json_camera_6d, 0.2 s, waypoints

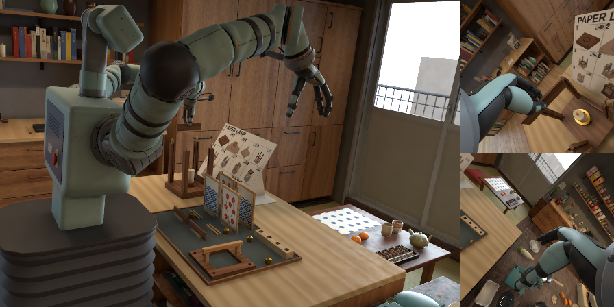R 170 -92 904, -8 96 27, 85 -8 53, 81, tips 13 -10 103, 18 89 104, 3 89 105. L -176 -125 1741, -2 97 26, 40 25 -88, 0, tips 13 -34 104, 18 -48 104, 3 -47 103. Base. Camera 664, 8 -96 -27
{"right": {"position": [0.170, -0.092, 0.904], "rotation": [-0.528, -0.271, 0.805, 0.846, -0.077, 0.528], "gripper": 0.081, "thumb": [0.013, -0.010, 0.103], "index": [0.018, 0.089, 0.104], "middle": [0.003, 0.089, 0.105]}, "left": {"position": [-0.176, -0.125, 1.741], "rotation": [0.915, -0.083, 0.396, 0.404, 0.248, -0.881], "gripper": 0.000, "thumb": [0.013, -0.034, 0.104], "index": [0.018, -0.048, 0.104], "middle": [0.003, -0.047, 0.103]}, "base": [0.000, 0.000, 0.000]}

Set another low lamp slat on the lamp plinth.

{"right": {"position": [0.170, -0.092, 0.904], "rotation": [-0.527, -0.272, 0.805, 0.846, -0.075, 0.529], "gripper": 0.081, "thumb": [0.013, -0.010, 0.103], "index": [0.018, 0.089, 0.104], "middle": [0.003, 0.089, 0.105]}, "left": {"position": [-0.189, -0.129, 1.781], "rotation": [0.868, -0.118, 0.482, 0.496, 0.252, -0.831], "gripper": 0.000, "thumb": [0.013, -0.045, 0.100], "index": [0.018, -0.043, 0.102], "middle": [0.004, -0.043, 0.102]}, "base": [0.000, 0.000, 0.000]}
